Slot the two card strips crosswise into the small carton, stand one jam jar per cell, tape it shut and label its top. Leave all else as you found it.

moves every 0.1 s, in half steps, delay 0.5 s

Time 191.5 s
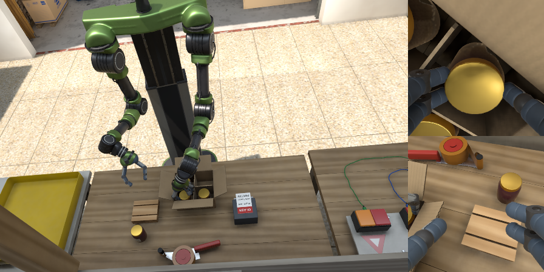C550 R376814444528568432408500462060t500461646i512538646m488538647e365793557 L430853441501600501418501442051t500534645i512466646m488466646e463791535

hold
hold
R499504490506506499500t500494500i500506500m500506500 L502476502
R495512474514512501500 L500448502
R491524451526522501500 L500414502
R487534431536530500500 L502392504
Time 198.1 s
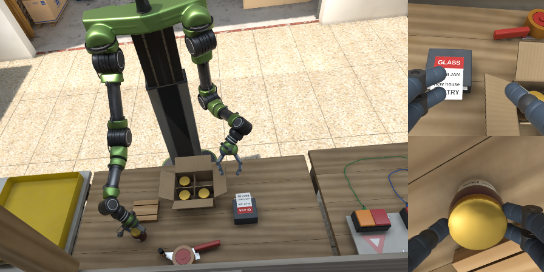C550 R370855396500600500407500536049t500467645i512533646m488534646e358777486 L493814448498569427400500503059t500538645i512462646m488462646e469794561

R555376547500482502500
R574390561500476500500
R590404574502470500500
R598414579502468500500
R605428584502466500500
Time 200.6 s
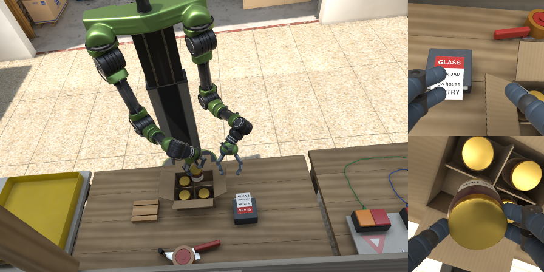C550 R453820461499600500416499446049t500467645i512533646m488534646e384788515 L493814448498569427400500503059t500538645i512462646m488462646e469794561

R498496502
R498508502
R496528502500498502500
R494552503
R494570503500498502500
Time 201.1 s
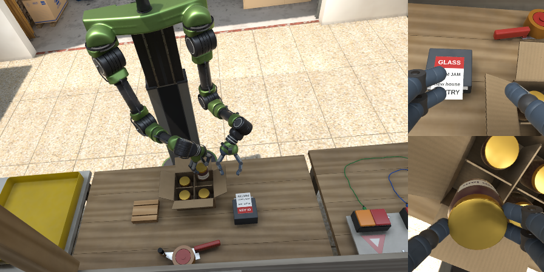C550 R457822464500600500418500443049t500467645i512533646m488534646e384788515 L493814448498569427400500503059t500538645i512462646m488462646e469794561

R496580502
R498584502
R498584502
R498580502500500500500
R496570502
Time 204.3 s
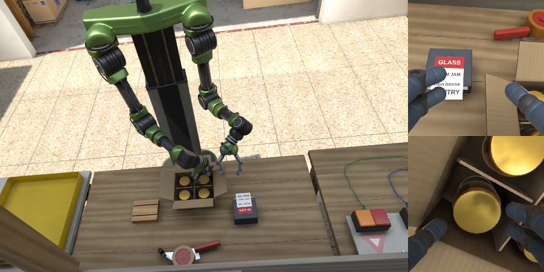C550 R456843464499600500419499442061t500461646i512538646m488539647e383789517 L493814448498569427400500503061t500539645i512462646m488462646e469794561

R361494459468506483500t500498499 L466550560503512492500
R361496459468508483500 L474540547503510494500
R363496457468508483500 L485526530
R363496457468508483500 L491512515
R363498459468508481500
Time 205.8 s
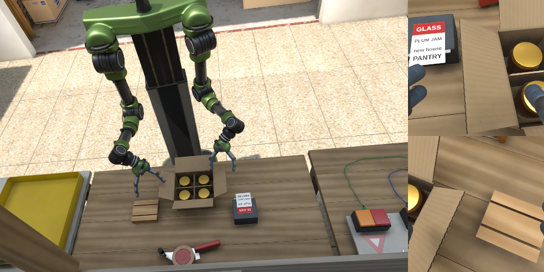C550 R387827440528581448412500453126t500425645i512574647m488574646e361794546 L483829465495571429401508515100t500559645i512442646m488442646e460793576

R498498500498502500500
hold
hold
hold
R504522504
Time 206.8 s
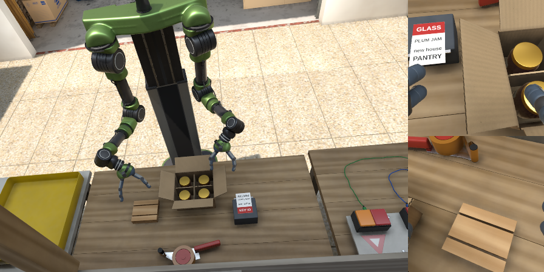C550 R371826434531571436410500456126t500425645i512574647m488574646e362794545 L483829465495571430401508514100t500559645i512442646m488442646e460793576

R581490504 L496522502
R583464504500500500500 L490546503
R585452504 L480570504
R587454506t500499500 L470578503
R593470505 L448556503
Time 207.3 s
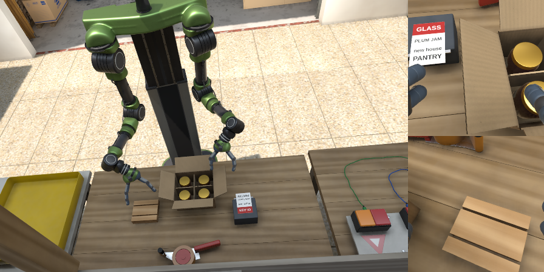C550 R376838435531571436410500456126t500425645i512574647m488574646e362794547 L483829465495571430401508514100t500559645i512442646m488442646e460793576

R595490505 L428522503
R593514505t500497499 L416484502
R585534506 L414458500
R569550505t500496499 L412450501
R555558505t500496498 L408458501
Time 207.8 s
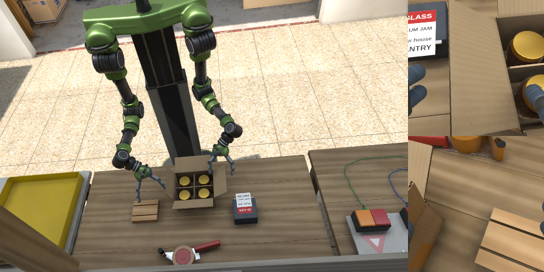C550 R393832436531571437410499456126t500427646i512574647m488574646e361794549 L480840465495571430401508515100t500559645i512442646m488442646e460792577

R541560504 L404480501i500504501
R528556503t500496498 L404502501
R516538502 L412526501i500506501
Rt500498499 L426544501
R502508502 L440552502i500504501m500503501
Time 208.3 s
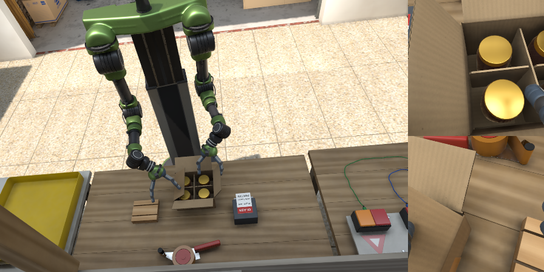C550 R410837436531571437410500456126t500426647i512574647m488574646e359794548 L464836464496571430401508514102t500559645i512439646m488442646e463791584

R500500500 L454550501i500501500m500505501
R500480500t500501500 L470538501i500499500m500507502
R500454500 Li500498500m500509502
R501420494500498500500 Lm500512503
R504396482500494500500t500501501 Lt500501501m500514503
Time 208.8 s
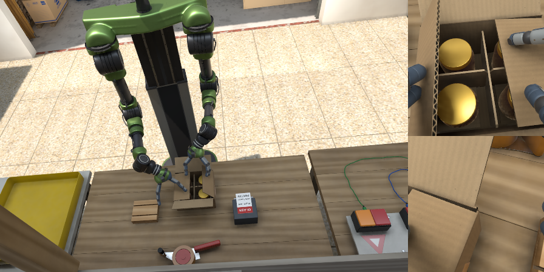C550 R414845436532571437410500456126t500423645i512574647m488574646e359794547 L447839464496571429401509514102t500559645i512443647m488437645e470791587

R511404447500484500500t500501501 Lm500515503
R517428412500472500500 Lm500515502
R525458381500464500500 Lt500502500m500515502
R529478367500458500500 Lm500513501
R531490360500456500500
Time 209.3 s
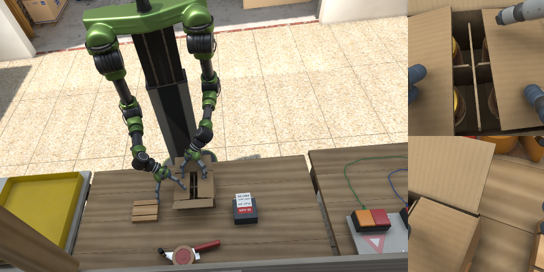C550 R415838436532571437411500455126t500424645i512574647m488574646e359794547 L442843464496570429401508514102t500558645i512443647m488435645e472791586

R531494360500456500500
R531496364500458500500 Lm500506501
R530504372500460500500 Lt500502500m500504501
R523530405500468500500 Lt500502500m500503501
R514560442500478500500 Lt500502499m500502500
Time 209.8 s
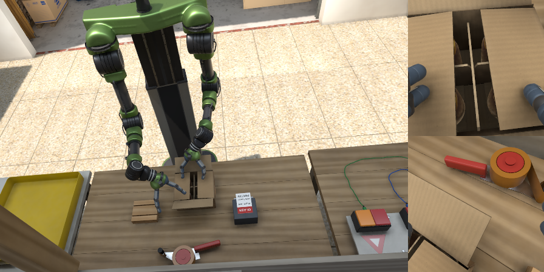C550 R420827417544571445422500438126t500425646i512574647m488574646e364793525 L442844464495570429401508514097t500558646i512443647m488446647e472791586

R506576479500488500500 Lt500502499m500501500
R502572502 Lm500499500
R499548508500498502500
R499526508 Lm500498500
Lm500498500
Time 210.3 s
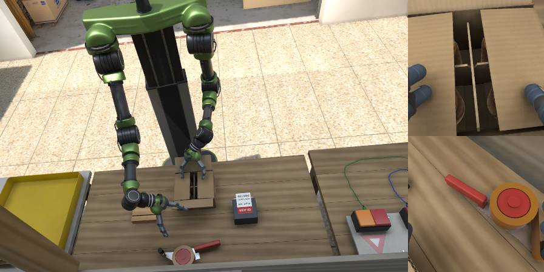C550 R426829392558570459442500419126t500425646i512574647m488574646e369778488 L442844464495571429401508514097t500559646i512443647m488447647e472791586

Lm500497500
Lm500496500
hold
Lm500496499
R500498504 Lt500501500m500496499
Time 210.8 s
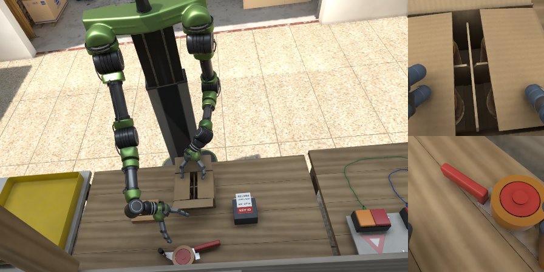C550 R426840391559571461445500417126t500425646i512574647m488574646e371771479 L442844464495570429401508514098t500560645i512443647m488446647e472791586

R500494522
R500490544
R498478564
R497466575500500498500
R498458581
R498458587
R499460589498498500500t500496498
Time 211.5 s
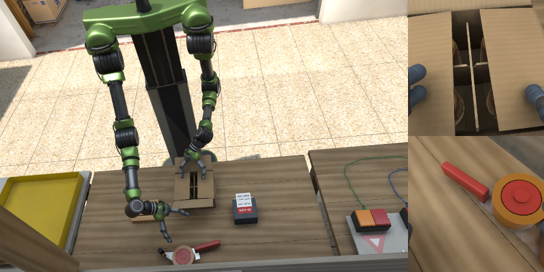C550 R426840393559571461445500417126t500425646i512574647m488574646e371771480 L442844464495570429401507514101t500560645i512443647m488442646e472791586

R499470589 Lm500499500
R499486591t500497498
R499504591 Lt500501500
R498524585 Lt500500501
R497542577t500497499 L502502504t500503500i500496499m500497500
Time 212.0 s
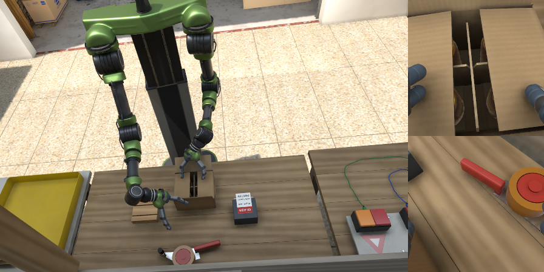C550 R426833406559571461444501417126t500427646i512574647m488574646e368783496 L442844464495570429401508515101t500560645i512443647m488441646e472791586

R498552564t500496498 L503488514t500504500i500496500m500496500
R499560552t500495498 L503466526i500497500m500498500
R500560538t500494498 L501434546500502498500
R499556530t500493498 L500412564t500500499m500501500
R500542520t500495498 L499416591500508500500t500499500
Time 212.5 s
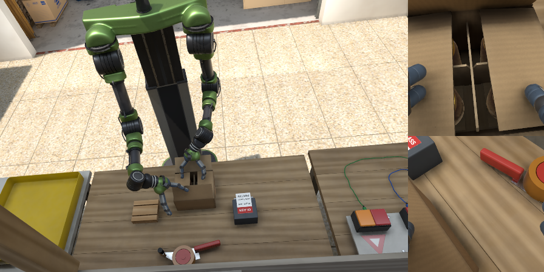C550 R426832423559571460444500417126t500427646i512574647m488574646e366790514 L442844464495570429401508515101t500559646i512442647m488441646e472791586

L497430609502514502500
L492456625503520506500
Rt500500499 L489476634503524508500
Rt500501500 L487492638501528508500
L487500636501528508500
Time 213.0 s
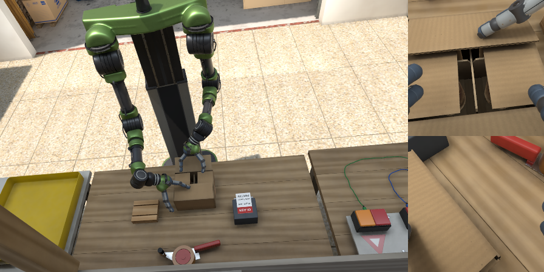C550 R425843432559570461444501417126t500423645i512574647m488574646e364793523 L442834471495571430402508515107t500563645i512439647m488439646e473789592

Rt500501501 L487516618501524508500
Rt500502501 L489536592501520506500
Rt500502501 L493558553500514504500
Rt500502501 L496572518
L498568482
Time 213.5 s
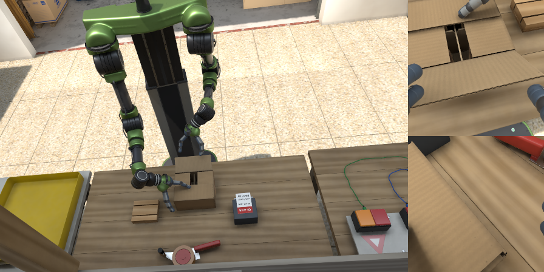C550 R426845433559570461445501417126t500422644i512574647m488574646e364793523 L440827496482571432405504530106t500562646i512439647m488439646e474779612

Rt500503502 L499552454
L502522436
L501492428
Rt500503501 L501468428
L501454430
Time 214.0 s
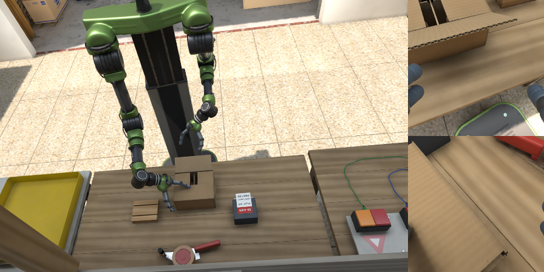C550 R426845433559570461445501417126t500423645i512574647m488574646e364793523 L438836510472571435409501540106t500562646i512439647m488439646e467771622

Rt500504501 L501456428
L502464421
L502478415
L501492411
L500510414
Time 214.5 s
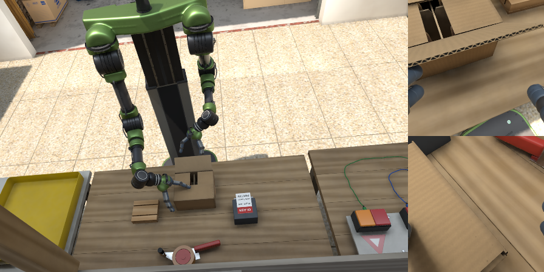C550 R426845433559571461445501417126t500424645i512574647m488574646e364793523 L438838498472571435409501541106t500562646i512439647m488439646e468779612

Rt500503502 L500526420i500498499
L501538430
L502544441
L501546452
Rt500503501 L500546460
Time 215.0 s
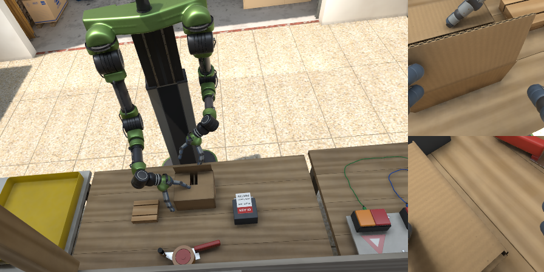C550 R426845433559571461445501417126t500425645i512574647m488574646e364793523 L439833482472571435408501540106t500562646i512440647m488439646e468786599

L499536474m500498501
Li500500501
hold
Rt500503501
Li500501500
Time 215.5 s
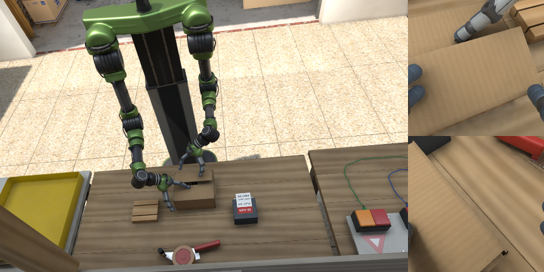C550 R426845433559571461445501417126t500425646i512574647m488574646e364793523 L439841468473571435408502540106t500562646i512439646m488440646e469792583

hold
L500506502
hold
R501494488 L503498510502500504500
R507482471500498502500 L508480523
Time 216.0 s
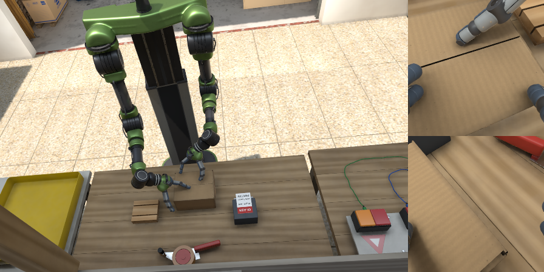C550 R426845433559571461445501417126t500425646i512574647m488574646e364793523 L439843466473571435408502540107t500562646i512439647m488438647e469792581

R513468446500498504500 L516458543503500506500
R521458428501496506500t500502500 L524432564m500501499
R524462415501496506500 L527424574502500504500
R527482407t500501500 L525426568502500504500
R525508409500498504500t500499500 L517444553
R522532421t500498500 L509466531
R517548446t500498500
R510556477
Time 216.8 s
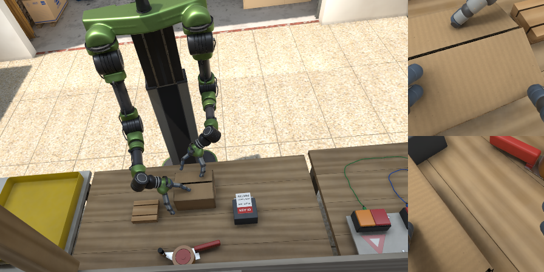C550 R428841424559572463446500416126t500427646i512574647m488574646e367790512 L442836472472571435408500540106t500562646i512439647m488439647e467790589

R506550503
R502536520
R501518530
R499508534
R500502536
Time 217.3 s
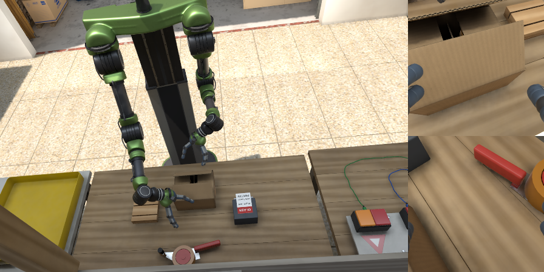C550 R432843409558573464447500415126t500426646i512574647m488574646e371783497 L445827480471571436408499540106t500562646i512439647m488439646e464788594

R499500534
R499500534t500498499
Rt500494497
Rt500492496
Rt500490495
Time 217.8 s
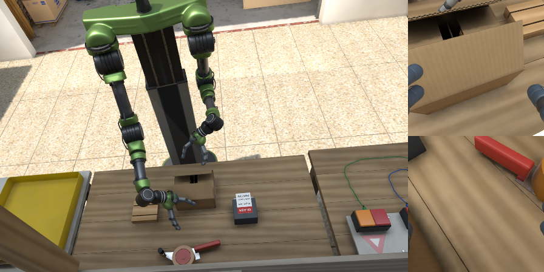C550 R433850412558573464447499415126t500425646i512574647m488574646e371783497 L445827481471571436408498540106t500562646i512439647m488439646e464788595

Rt500489495
Rt500489495
Rt500489495
Rt500489496
Rt500490496
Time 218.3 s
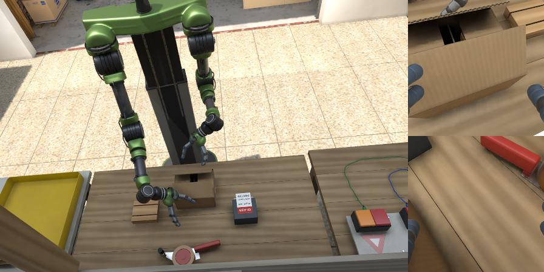C550 R433850416557573463446500416125t500431648i512574647m488574646e370786502 L445827480471571436408498540106t500562646i512439647m488439646e464788595

hold
R500496504 L504494502t500505500i500495500m500495501
R501480490 L519482492500494500500
R502456476500498500500 L540466480498490500500m500496500
R500422464t500495497 L565446467498482500500i500498500
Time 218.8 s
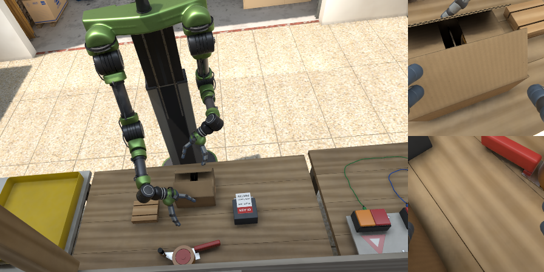C550 R433850416557573463447499415126t500425645i512574647m488574646e370786503 L445827480471571436408498540106t500562646i512439647m488439646e464788595

R500394458500496498500t500507501i500495500m500494500 L586432457496478500500
R500380462496494498500t500518503i500488500m500488500 L600422454496474500500
R503382470488490499500t500518503m500488500 L608416455496472498500
R505416485472480501500t500515501i500490499m500489500 L613414461498472498500
R508452499456468502500t500512500i500490499m500489500 L613414467498472498500
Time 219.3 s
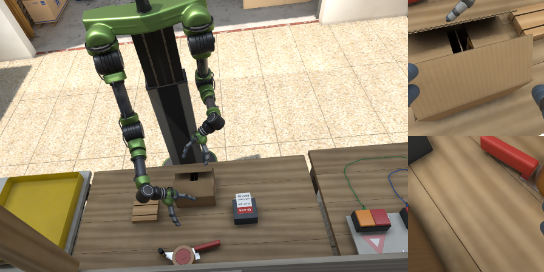C550 R433847414558573463447499415126t500419643i512574647m488574646e371785502 L448824479473571435407498537116t500567645i512435647m488434647e463788594

R509482509444458503500t500512500i500489500m500488500 L614416473498472498500
R511496513438454504500t500512500i500488500m500488500 L608420477496472498500
R509500513436450502500t500512500i500488500m500488500 L593430483496476498500
R509502513436448502500t500512500i500488500m500488500 L571446489498482500500
R509502511438446504500t500512500i500488500m500488500 L542466494
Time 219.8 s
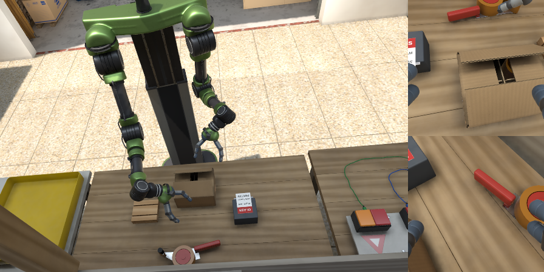C550 R434826408560570462453492412103t500439646i512559647m488559647e371783498 L469809470484569430402499521116t500567645i512434647m488434646e459791583

R509502511438446506500t500512500i500488500m500488500
R509502511440444506500t500501500i500499500m500499500 L506494501
R509502511440442506500t500509499i500493499m500493499
R509500509442440508500t500504500i500496500m500496500
R511500509445438509500t500508499i500494499m500493499
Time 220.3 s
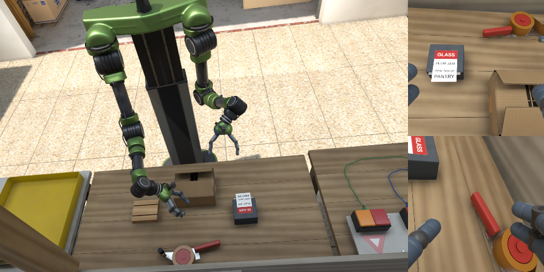C550 R436825409573554457483454413068t500457645i512542647m488541647e371785501 L488795465496568427400499505116t500567645i512434647m488434646e463794570

R511500509447438509500t500517495i500486497m500486497
R511500509447436509500t500504500i500497500m500497500
R511500509449436511500t500496501i500501501m500503501
R511500509449434513500
R511500509451434515500i500503501
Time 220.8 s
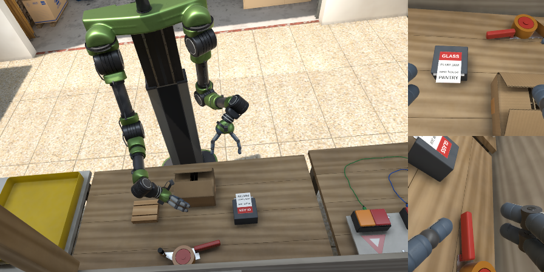C550 R438825411586541469516422439047t500468645i512532646m488531646e371785502 L490794465497568427400499503116t500567645i512434647m488434646e464794568

R511498509453434515500
R511498509455432516500i500501500
R513498507455432516500
R513498507458432518500
R513498509458430518500
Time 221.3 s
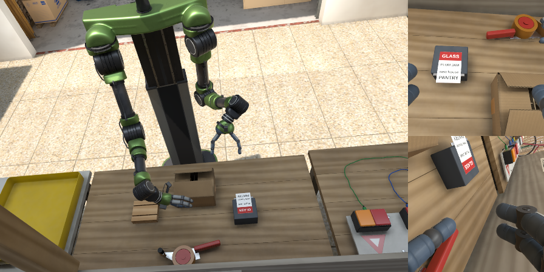C550 R441826413591541495540410482042t500470645i512529646m488529646e373783497 L490794465497568427400499503116t500567645i512434647m488434646e464794568

R513496509460430520500
R515496509462430522500
R515496509462430524500
R515496509464430524500
R515496511464428526500
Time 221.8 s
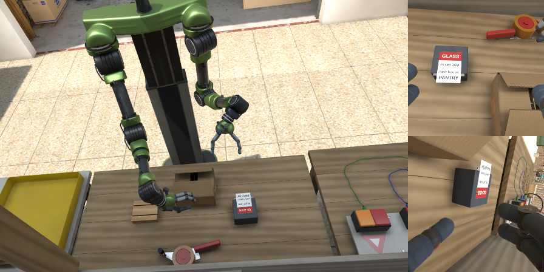C550 R443826415582553521546417530044t500469645i512530647m488530647e377779491 L490794465497568427400499503116t500567645i512434647m488434646e464794568

R515496511467428527500
R515496511467430529500
R515498511469430529500
R517498512471430531500
R515496513471430531500
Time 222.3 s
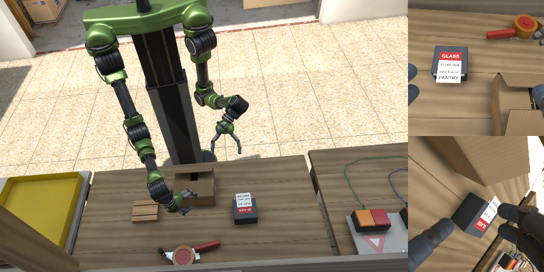C550 R446826417557572540532436570044t500469645i512530647m488530647e384774487 L490794465497568427400499503116t500567645i512434647m488434646e464794568

R513496513473436529500
R511498511476444524500
R509498509482456520500
R507498507487468515500
hold
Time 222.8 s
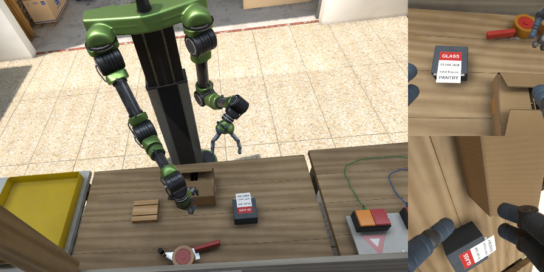C550 R448826419520589541503457590044t500469645i512530647m488530647e392770486 L490794465497568427400499503116t500567645i512434647m488434646e464794568

hold
hold
hold
hold
hold
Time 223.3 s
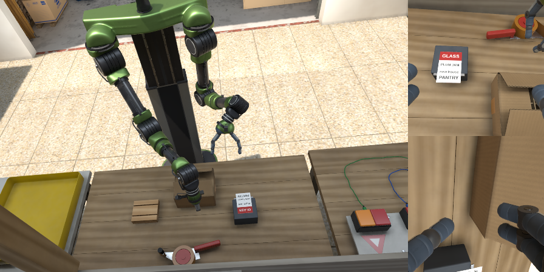C550 R450826420494595531477469592044t500469645i512530647m488530647e398770489 L490794465497568427400499503116t500567645i512434647m488434646e464794568

L496498502
L494498501
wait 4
B503500500
B512499499
B524498498
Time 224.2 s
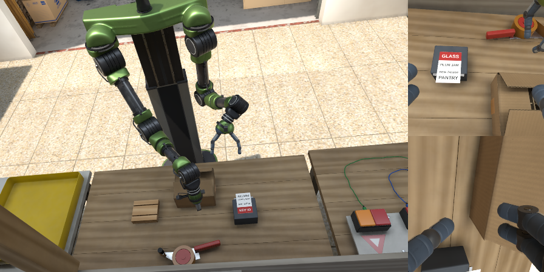C550 R450826420492595530476469592044t500469645i512530647m488530647e398770489 L490794465497568427400499503116t500567645i512434647m488434646e464794568

B535497497
L499504490 B543496497
B548495496
R498502498 B551495496
B550495496
B545496497
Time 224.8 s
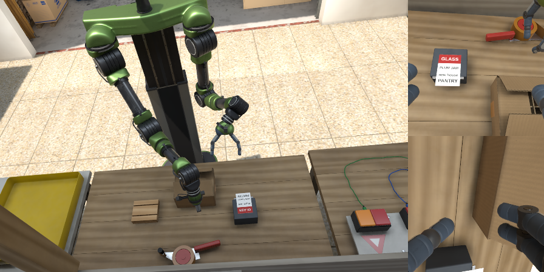C550 R450825417492595529476470592044t500469645i512530647m488530647e399769485 L490793462497568427400499504116t500567645i512434647m488434646e464794563

B537497497
B528498497
B518498498
hold
hold
